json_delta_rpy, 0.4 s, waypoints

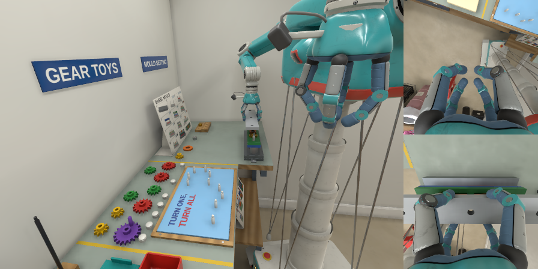R 215 -283 165, 0 0 -100, -86 -51 0, 78, tips 0 -45 123, 45 0 123, 0 46 123, -47 0 123. L 313 413 385, 1 0 -100, 72 -70 0, 21, tips 0 18 123, 18 0 123, 0 -17 123, -17 0 123. Base. Camera 510 667 477, -3 -93 -37, -100 6 -7

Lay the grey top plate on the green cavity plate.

{"right": {"position": {"x": -8.4, "y": 0.5, "z": -8.1}, "rotation": {"roll": 0.0, "pitch": 0.2, "yaw": 0.1}, "grip": 0.50, "thumb": {"thumb_x": 0.0, "thumb_y": 28.4, "thumb_z": -7.6}, "index": {"index_x": -41.6, "index_y": 0.0, "index_z": -14.9}, "middle": {"middle_x": 0.0, "middle_y": -41.6, "middle_z": -13.8}, "ring": {"ring_x": 40.5, "ring_y": 0.0, "ring_z": -12.8}}, "left": {"position": {"x": 0.7, "y": 0.3, "z": -0.3}, "thumb": {"thumb_x": 0.0, "thumb_y": -0.1, "thumb_z": -0.9}, "index": {"index_x": -0.2, "index_y": 0.0, "index_z": -0.1}, "middle": {"middle_x": 0.0, "middle_y": 0.2, "middle_z": -0.4}, "ring": {"ring_x": -0.5, "ring_y": 0.0, "ring_z": -0.2}}}
